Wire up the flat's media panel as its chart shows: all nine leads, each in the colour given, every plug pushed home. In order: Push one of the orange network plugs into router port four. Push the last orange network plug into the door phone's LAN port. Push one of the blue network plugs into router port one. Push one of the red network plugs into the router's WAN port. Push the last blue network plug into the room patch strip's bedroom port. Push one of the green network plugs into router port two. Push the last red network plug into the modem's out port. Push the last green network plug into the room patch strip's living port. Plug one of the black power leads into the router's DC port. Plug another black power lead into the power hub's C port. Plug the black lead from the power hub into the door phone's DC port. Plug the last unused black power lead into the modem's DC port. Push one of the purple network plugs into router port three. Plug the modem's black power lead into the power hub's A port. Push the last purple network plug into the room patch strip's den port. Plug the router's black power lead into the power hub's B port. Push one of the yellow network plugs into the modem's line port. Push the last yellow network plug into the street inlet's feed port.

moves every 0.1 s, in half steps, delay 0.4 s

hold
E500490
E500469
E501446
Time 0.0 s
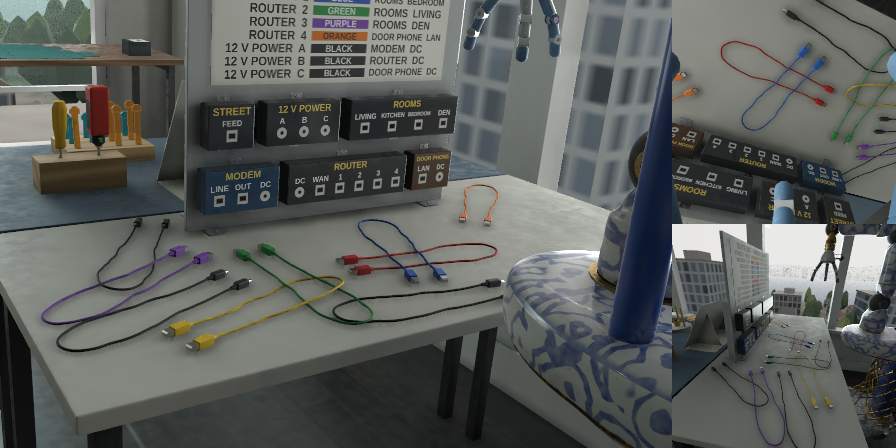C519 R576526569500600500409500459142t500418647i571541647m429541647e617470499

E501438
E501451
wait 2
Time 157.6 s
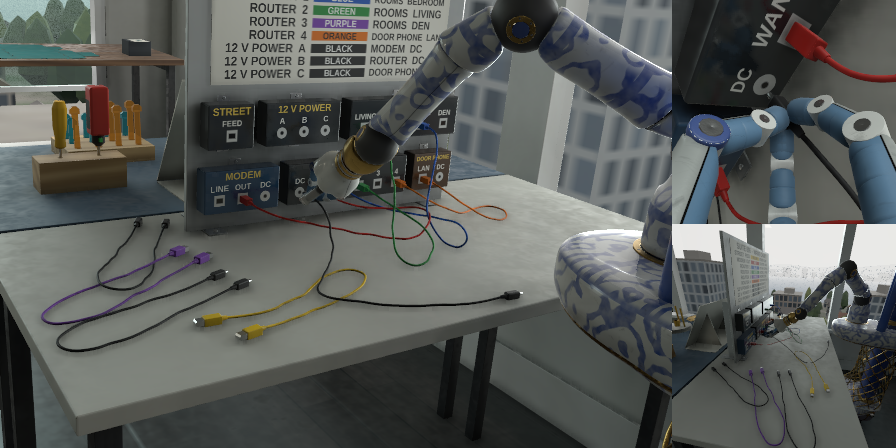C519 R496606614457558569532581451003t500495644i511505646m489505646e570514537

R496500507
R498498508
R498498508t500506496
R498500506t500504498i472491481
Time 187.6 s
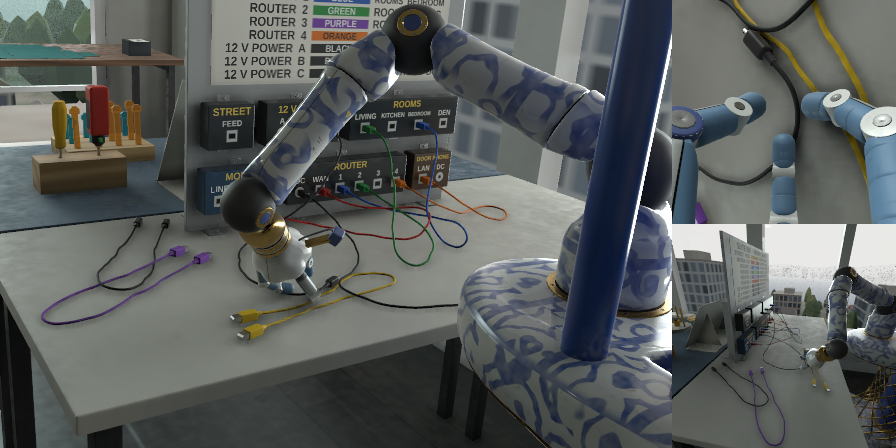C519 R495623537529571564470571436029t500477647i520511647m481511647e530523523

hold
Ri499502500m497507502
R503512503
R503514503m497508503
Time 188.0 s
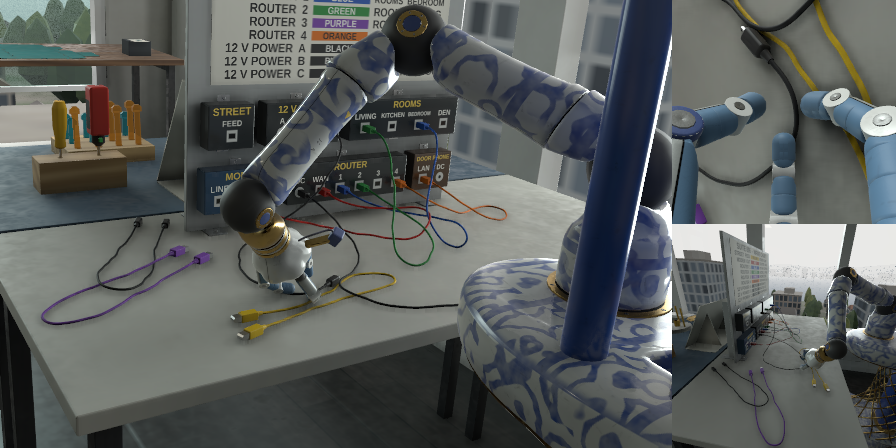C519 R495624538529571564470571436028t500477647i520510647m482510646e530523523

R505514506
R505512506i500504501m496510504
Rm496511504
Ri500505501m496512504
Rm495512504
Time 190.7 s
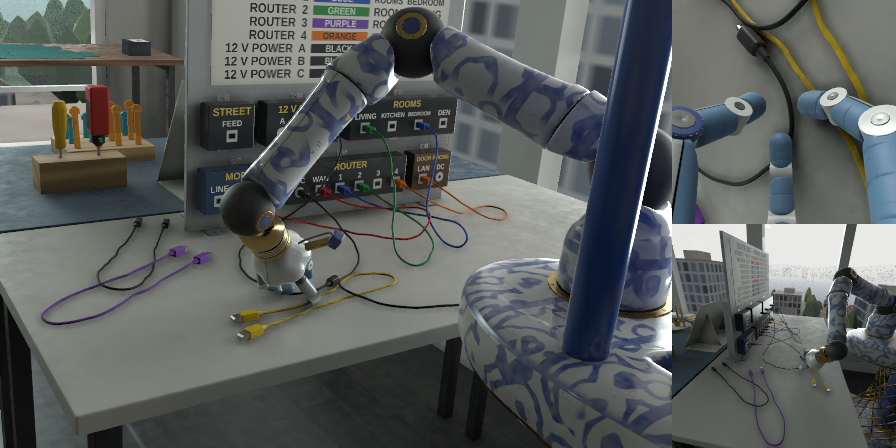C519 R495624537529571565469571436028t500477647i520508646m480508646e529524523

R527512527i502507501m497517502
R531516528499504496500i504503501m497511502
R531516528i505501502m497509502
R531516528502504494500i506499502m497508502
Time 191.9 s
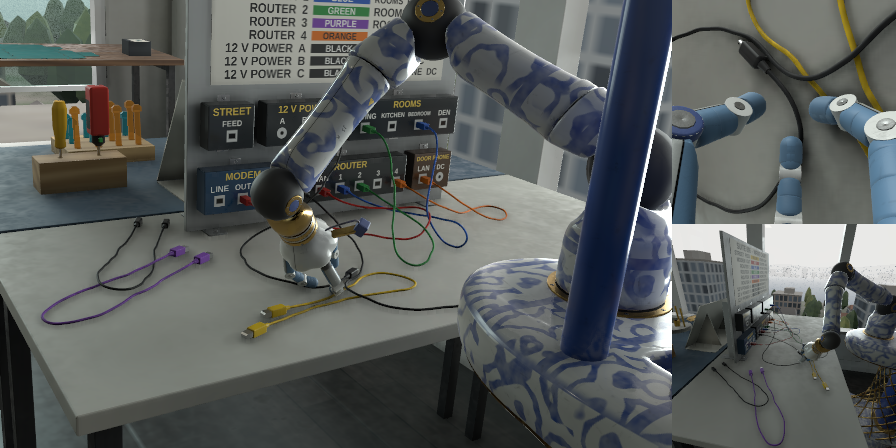C519 R506622547531572563466570437035t500477647i520518648m480518648e537518530

R503514505i498497499
Rm495504502
Ri498499499m494504502
Rm493504503
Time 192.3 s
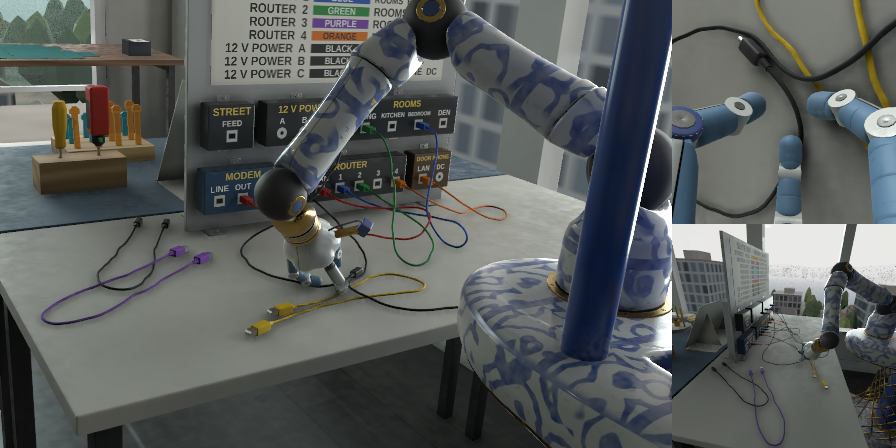C519 R506623548531571563466570437033t500477647i522514647m483517647e538518531

Rm492504503
Rm492504503
hold
Rm492504504
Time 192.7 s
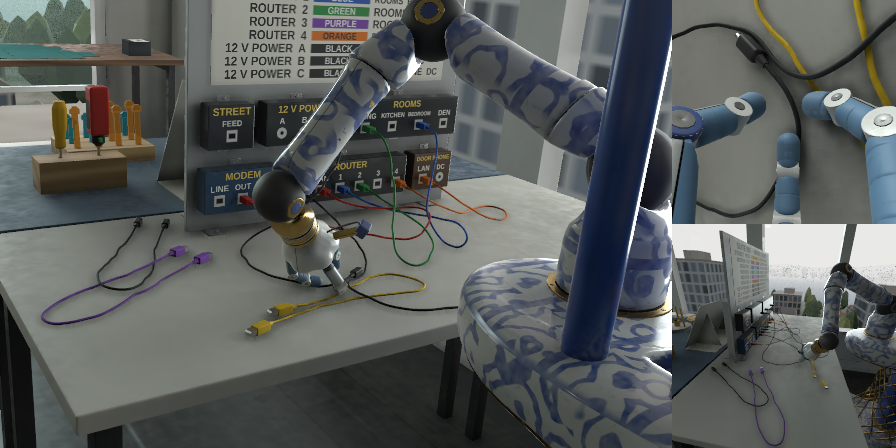C519 R506623548531571563466570437029t500477647i520511647m484513646e537519531

Ri500501501m492505504
Rm491505504
R505502506496500501500
R506500508491500503500
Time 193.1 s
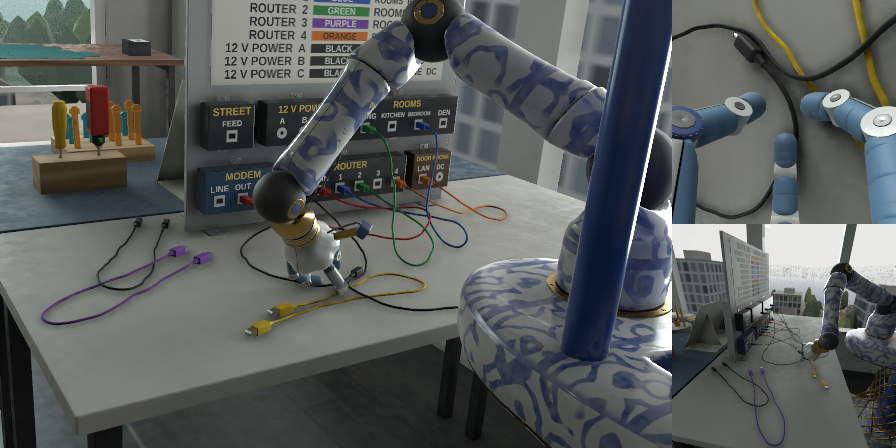C519 R506624548532571563467570437028t500477647i519511646m482511646e537519531

R508498509483502508500i501501500
R508498509480502511500i501500500m493505502
R510502509481500509500
R508502509483500508500m496504501
R508502507488500507500m498503501
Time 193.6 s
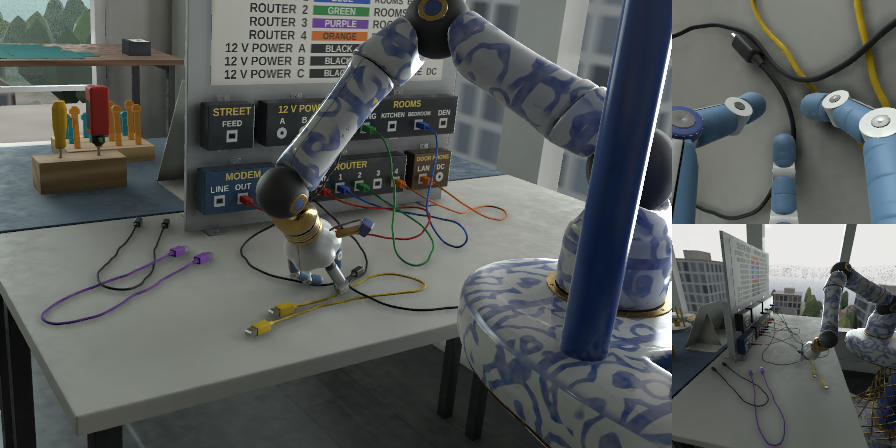C519 R507623549530574560466567434030t500477647i519512647m480512648e539517532

R507504504491500503500m499502500
R505504504m501502500
hold
Rm503502500
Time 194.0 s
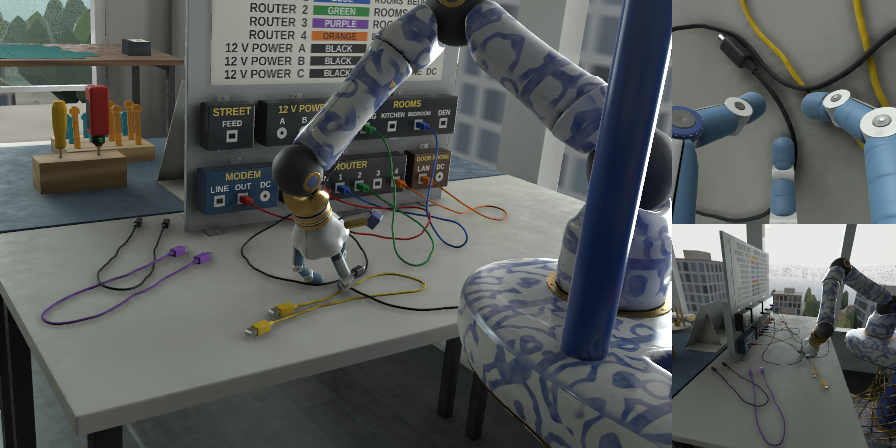C519 R508623550525583549461555426033t500477647i520512647m476513648e547513537

R502502501m503501500
Rt500504500i497498500m505499499
R502504501t500506500i496497500m507497499
R502506501t500506500i496497500m506496499
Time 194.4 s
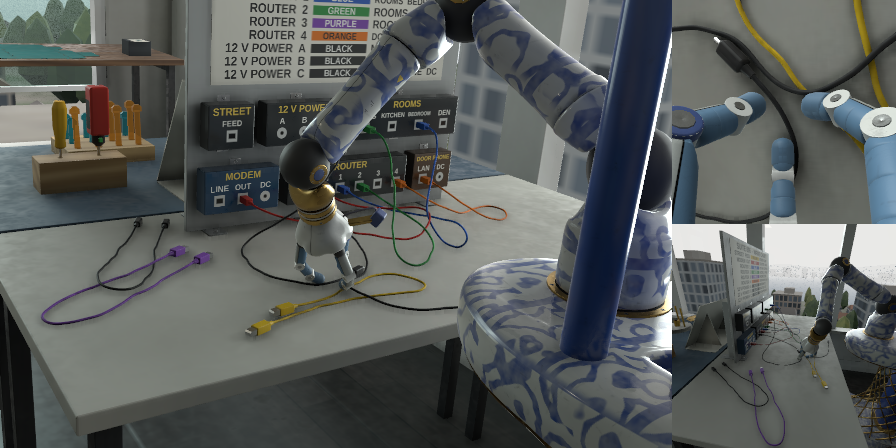C519 R509623550523586546460551424032t500477647i520511647m476513648e549512539

R500506500t500506500i495498500m505497500
R500506500t500506500i495499500m505497500
R501506502t500506500i495499501m505498500
R501506502t500506500i495499501m505498500
R499506502t500506500i495499501m505498500
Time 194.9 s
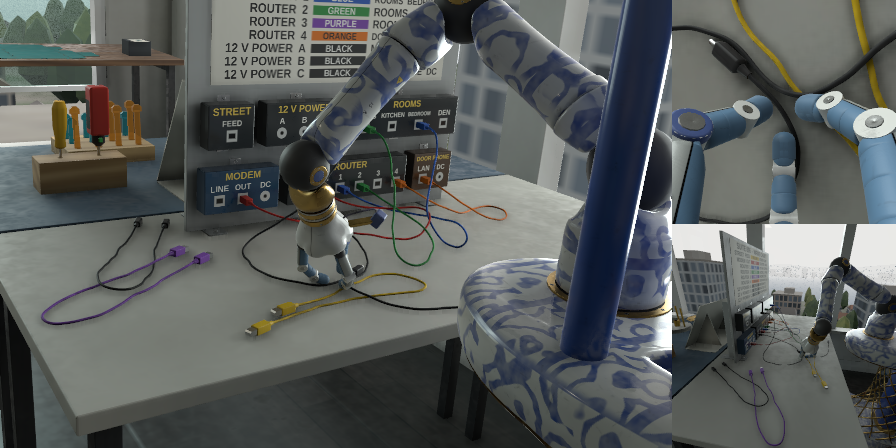C519 R509624550524586545461551424020t500483647i516508646m483510647e549512539

R499506502t500506499i495499500m505498500
Rt500506499i494500500m505498500
R499506504t500506500i494500500m505498500
R488506505t500506500i493500500m505498500
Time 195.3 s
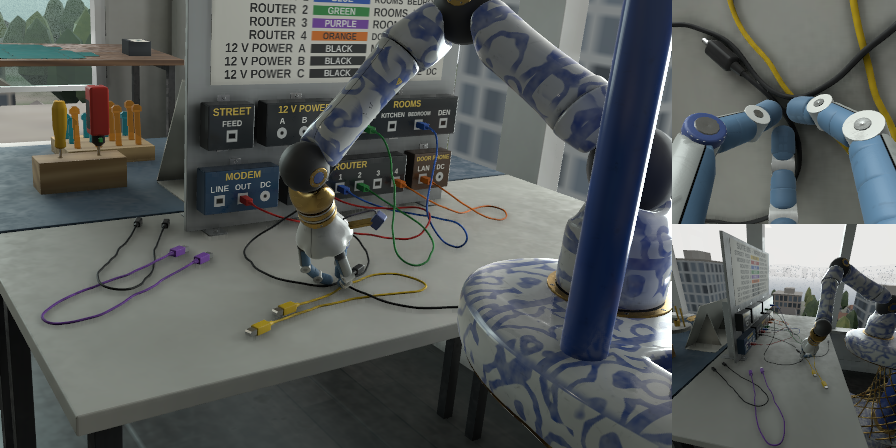C519 R509624550524586545461551424007t500490647i511504647m488506647e549513539

R477506508i494500499m506497499
R462506509i496502498m506497499
R448504512t500507497i493501498m504498499
R443504510499500502500t500511495i489499496m507496496
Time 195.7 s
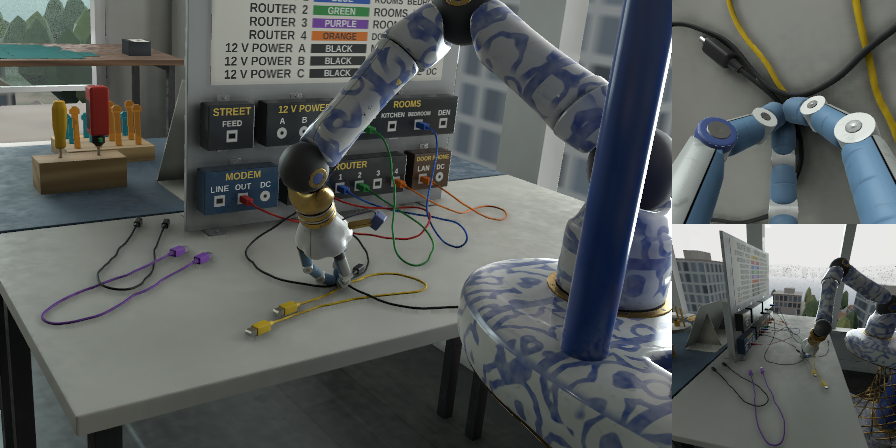C519 R509625550524586545461551424001t500494649i510502648m492504647e549513539

R445504509t500514493i484496493m511494493
R451504510t500517491i481494490m514492490
R458504508m514491490
R469504505t500516491
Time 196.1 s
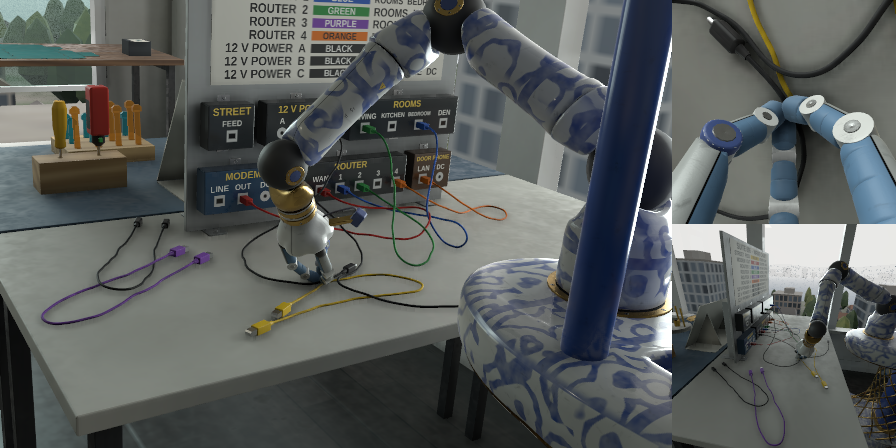C519 R500624552525586545461552424000t500493650i510501648m494503648e545516538

R480502504
R489502503
hold
hold
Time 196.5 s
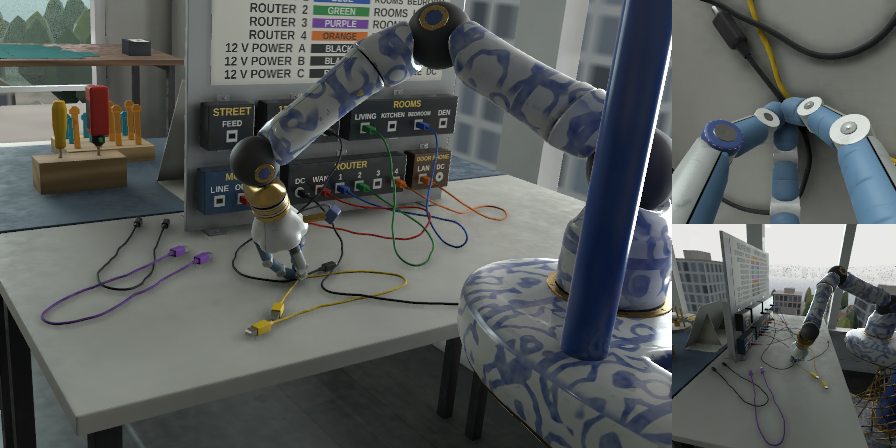C519 R490624554524586545460551424000t500494649i508501648m496504647e540522537

hold
hold
hold
hold
hold
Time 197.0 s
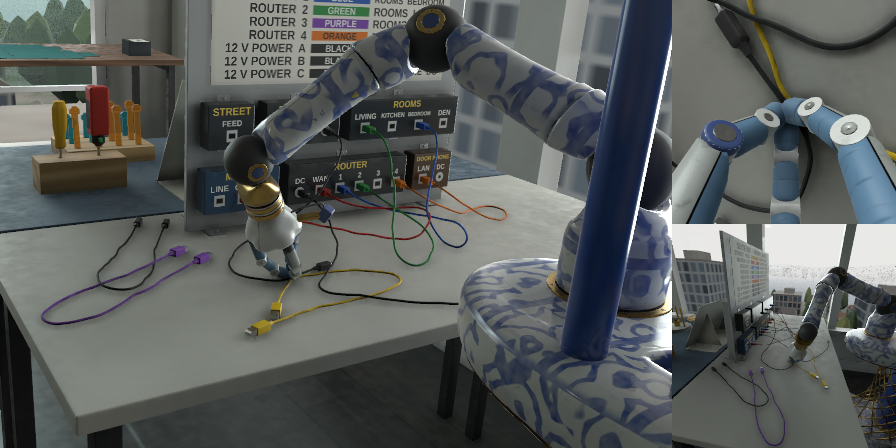C519 R489624554524586545460551424000t500495649i508501648m496505647e539523536

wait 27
R500500500
hold
hold
hold
R500500500
hold
hold
hold
Ri483493490
Rt500510493i488496492m508493493
Rt500496497i500502497m496500497
Rt500484498i510508498m487505499
Rt500483499i511509500m486506500
hold
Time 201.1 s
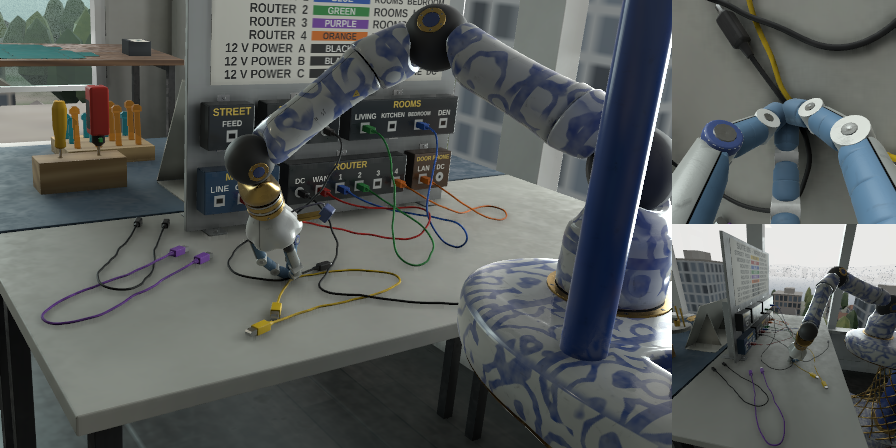C519 R489624554524586545460551424000t500495649i508502648m496505647e539523536

Rt500495500i508506502
Ri507506502m497502501
Ri507506502m497502501
Ri507506502m497502501
